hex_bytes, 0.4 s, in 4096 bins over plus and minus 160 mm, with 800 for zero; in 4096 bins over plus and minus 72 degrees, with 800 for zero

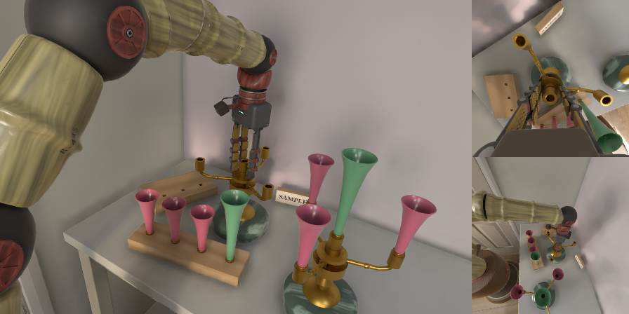R 49 394 697, -1 100 0, 55 1 -83, 41. Base. Camera 579, 3 47 88, 100 -7 0

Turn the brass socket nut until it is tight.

7F98038047FB7FB7FBD10800800800
